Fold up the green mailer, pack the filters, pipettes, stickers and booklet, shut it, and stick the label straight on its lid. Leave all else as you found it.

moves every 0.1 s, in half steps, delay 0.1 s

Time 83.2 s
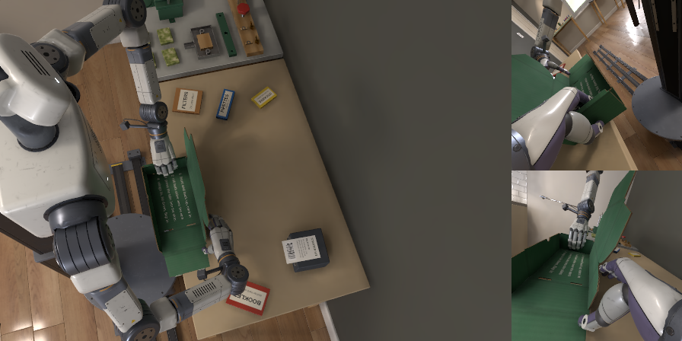C567 R489868343455581538501458591092t517497624i520604625m504604625r487605622l473602604e450808268 L448870404502600493478507597004t515458621i521439623m504439623r487438620l473437609e429759479

Ri501500500
Rt494497500 Lt503475487i499514495m501507498l500502500
hold
L502496496
Rt494497499 L502494498
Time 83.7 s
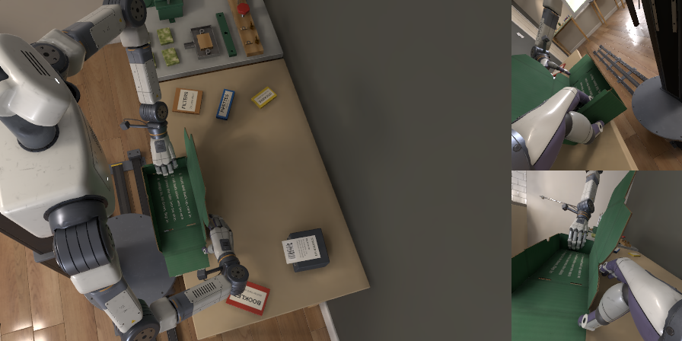C567 R490868343455581538502458591092t517497624i521604625m504604625r487605622l473602604e450808268 L448870404502600493478507597004t516459622i521440624m504440624r487438620l473440609e429759479

Rt493497499 L502494498l500502499
hold
hold
hold
Rt493497499
Ri501501500
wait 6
Ri501500500
Lt504474487i499514495m500508497l502501500
hold
hold
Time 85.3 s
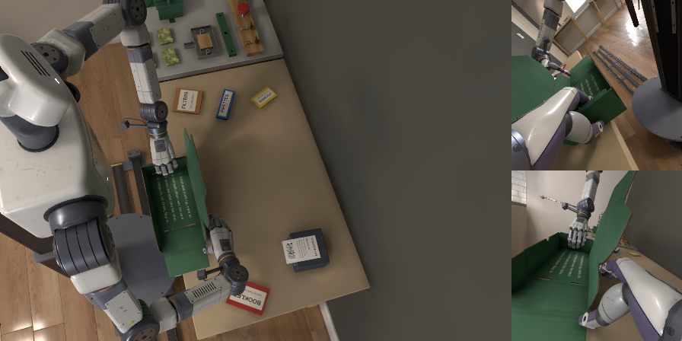C567 R489868343455581538502458591091t517498624i521604625m504604625r487605622l473602604e450808268 L448869404502600493478507597003t516458622i521440624m504440624r487438620l473440609e429758479

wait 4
Rt494497498
Ri501502499
Rt494497499 Ll499501499
Rt493498500
Rt495498500
hold
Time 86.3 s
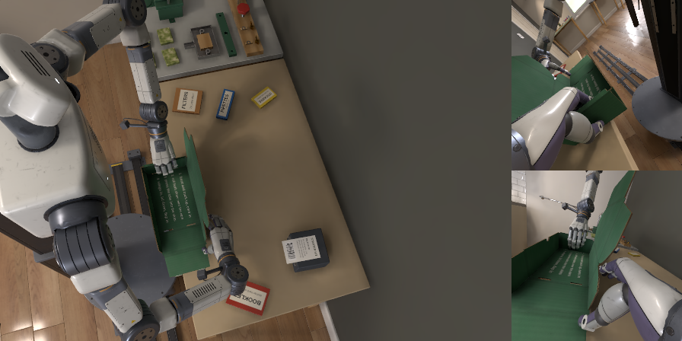C567 R490868343455581538502458591091t517497624i521603625m504604625r487605622l473602604e450808268 L448869404502600493478507597003t516458622i521440624m504440624r487438620l472440609e429758479

hold
hold
Ri501504499
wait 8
Ri500501500 Ll501501500
Ri501500500
Ri500499500
hold
hold
hold
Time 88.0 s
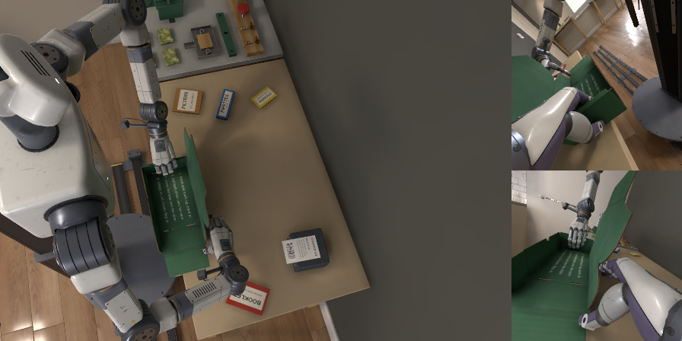C567 R490868343455581538502458591092t517498624i521605624m504604625r487605622l473602604e450808268 L448869404502600493478507597003t516458622i521440624m504440624r487438620l473440609e429758479

hold
hold
Ri500499500
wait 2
Ri500497501
Ri500496501
Ri500494502 Lt503475487m500509496
Ri500494502
Ri500493502
Ri501495501
hold
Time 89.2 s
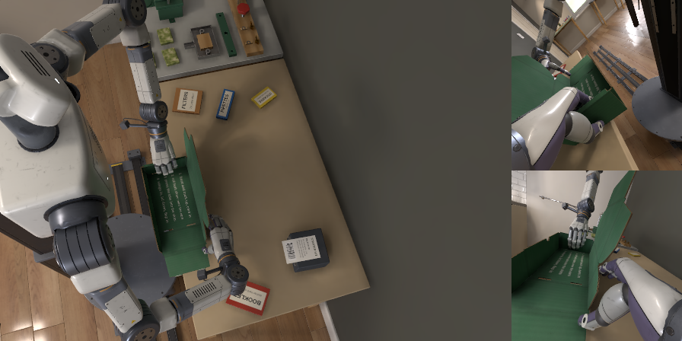C567 R490868343455581538502458591089t518497624i520598626m504604625r487605622l473602604e450808268 L448869404502600493478507597003t516458622i521440624m504440624r487438620l473440609e429758479

Ri501497500
Ri501496501
Ri501495501
Ri501494501
Ri501495501
Ri501495501
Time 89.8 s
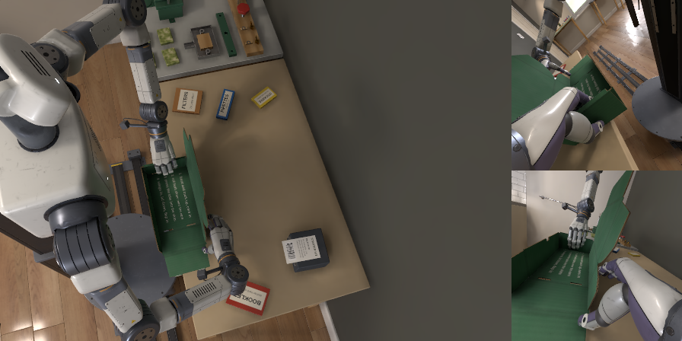C567 R490868343455581538502458591087t518497624i521594627m504604625r487605622l473602604e450808268 L448869404502600493478508597003t516458622i521440624m504440624r487438620l473440609e429758479

hold
hold
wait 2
Rt494498499i500498501
hold
Ri501500500
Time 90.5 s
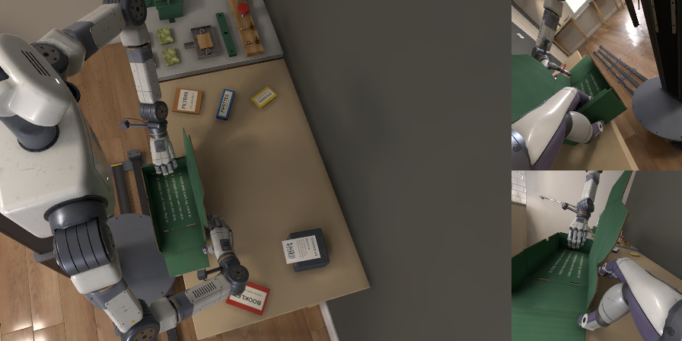C567 R490868343455581538502458591087t518497624i521593627m504604625r487605622l473602604e450808268 L448869404502600493478507597003t516458622i521440624m504440624r487438620l473440609e429758479

Rt494498500i501502499
Ri501503499
Lt501487495i499507498m500505498l499500500
Rt493498499i501500500 Lt500501500i500501500m500501500l499500500
Ri501500500 Lt500502500i500498500m500498500r500498500l500498500
Lt500503500i500496500m500496500r500495500l501495500
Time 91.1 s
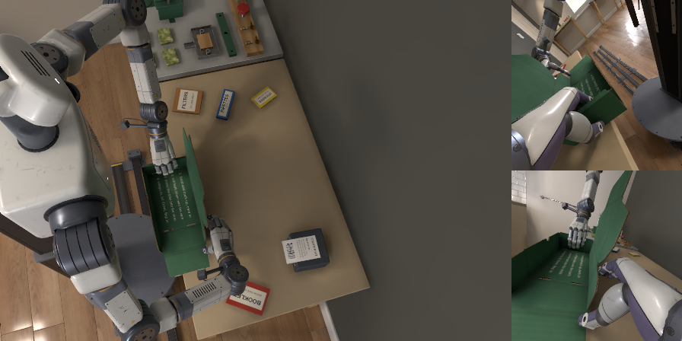C567 R490868343455581538502458591087t517498624i521595627m504604625r487605622l473602604e450808268 L448869404502600493478507597005t515460623i521439625m504440624r487438620l472440609e429758479

L502500500t500512500i500489500m500491500r500490501l500491500
Lt500515501m500491500r500493501l500490500
Lt500513501i500496500m500494500r500497501
Lt499506501
Ri501499500 Lm500500501
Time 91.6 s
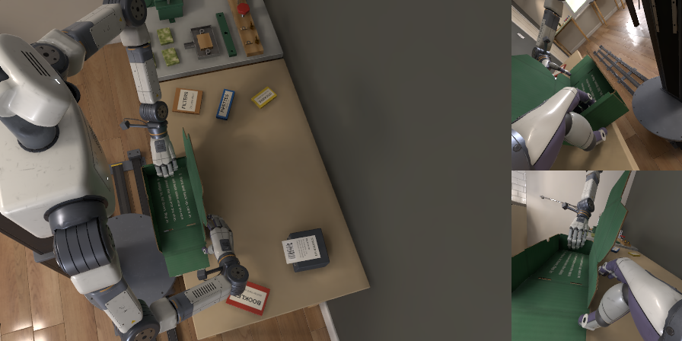C567 R490868343455581538502458591087t517498624i521596627m504604625r487605622l473602604e450808268 L448869404502600493478508597031t516475623i521429625m504430624r487429621l473429609e429758479

Ri501498501 Li500500501
L502482500
L502450496498498500500
Ri501501499 L502432498494496500500
L498432506488496498500
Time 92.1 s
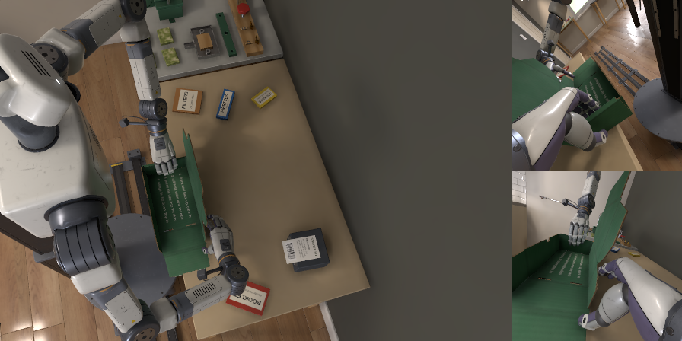C567 R490868343455581538502458591087t517498624i521595627m504604625r487605622l473602604e450808268 L448862404503600492477509597032t515477624i521430626m504430625r487430621l473428609e429755480

Ri501502499 L493452518480496495500
Rt492498500 L489476528474494493500
Ri500501500 L489502528478496495500
Ri500500501 L493520518488498498500
Ri500499500 L502526504
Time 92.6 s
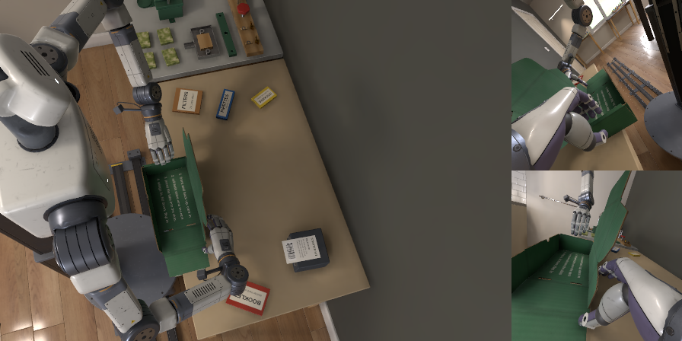C567 R489868343455581538502458591087t517498625i521597626m504604625r487605622l473602604e450808268 L446855408507597475474526593032t515477624i521430626m504430625r487430621l473428609e414751487

Rt493497498i501498500 L504526498
Ri501499500 L502526500
L500530504m500498502
L500532506
Ri500497501 Li500501499
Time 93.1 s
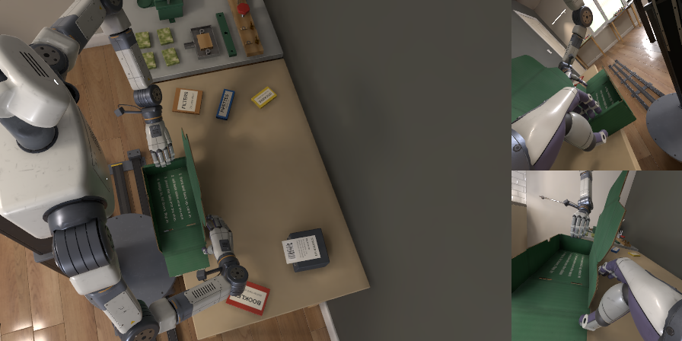C567 R489868343455581538502458591087t516498624i521597626m504604625r487605622l473602604e450808268 L446859407508596473475528593033t515477624i521428626m504429624r487429621l473428609e412756486

Lm501499503
Ri500499500 Lm501501501
Ri500506498 Li500503499m500502500
Ri500509498 Li500504500
Ri500508498 Lm500503499r501504500
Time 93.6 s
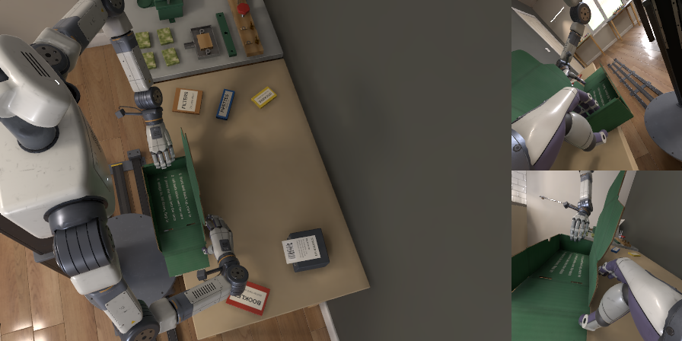C567 R489868343455581538502458591088t517498624i521598626m504604625r487605622l473602604e450808268 L446861407507596474474527593034t515477624i521428625m504427627r487427622l473428609e413757485

Li499505500m500503499
hold
Lm500504498r500504500
Li500505499
Lr500504499
